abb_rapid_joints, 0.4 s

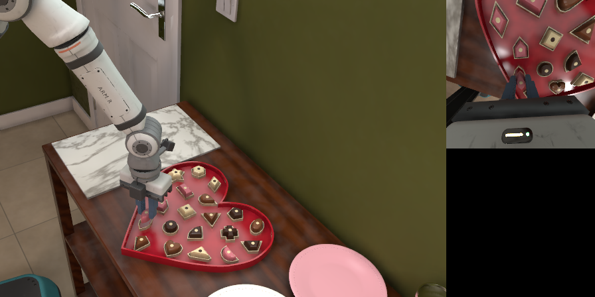R joints 24 35 116 0 29 -64, 492 -192 832, 0 0 -100, 64 -76 0, 20. Torso joints 482. Base. Camera 270 -938 1657, 38 68 -63, 90 -43 8
MoveAbsJ [24.0,34.6,116.2,0.0,29.0,-64.1], vmax, fine, tool0;
g_MoveTo 19.8;
Set_torso [482.4];
Set_base [0.0,0.0,0.0];

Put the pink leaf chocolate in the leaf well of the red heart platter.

MoveAbsJ [23.9,36.1,116.3,-0.1,27.4,-63.4], vmax, fine, tool0;
g_MoveTo 17.8;
Set_base [-0.1,0.0,0.0];
